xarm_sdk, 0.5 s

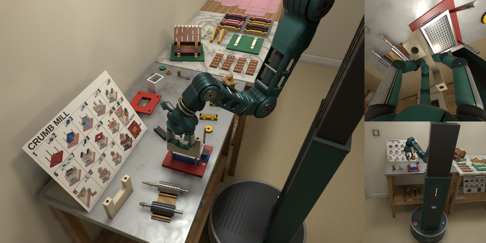R 312 291 1006, -2 -3 -100, -79 -62 4, 10, tips 0 -7 149, 22 13 152, -6 3 151. Base. Camera 32 837 1700, 33 -64 -69, -89 -46 0
arm.set_servo_cartesian([312.2, 290.9, 1005.9, 177.8, -0.6, -51.8])
arm.set_gripper_position(56)
arm.move_thumb(0.0, -7.3, 149.3)
arm.move_index(22.3, 12.9, 152.4)
arm.move_middle(-5.5, 3.2, 151.5)
base.move(0.0, 0.0, 0.0)

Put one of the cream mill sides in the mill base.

arm.set_servo_cartesian([312.0, 290.0, 990.4, 177.8, -0.7, -51.9])
arm.set_gripper_position(0)
arm.move_thumb(0.0, 1.9, 143.9)
arm.move_index(0.3, -1.1, 140.5)
arm.move_middle(11.6, -5.9, 140.2)
